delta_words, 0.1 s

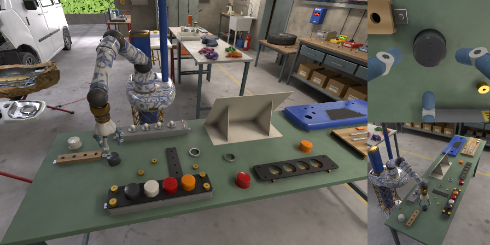R -329 605 677, -1 100 0, 95 1 -31, 72, tips 0 -44 147, 38 22 147, -38 22 147. Base. Camera 700, 1 57 82, 100 -1 0

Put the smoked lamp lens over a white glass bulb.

R right 1 down 10 near 1 tipaway 0 open 1t500500500i500500500m500500500 B500500500
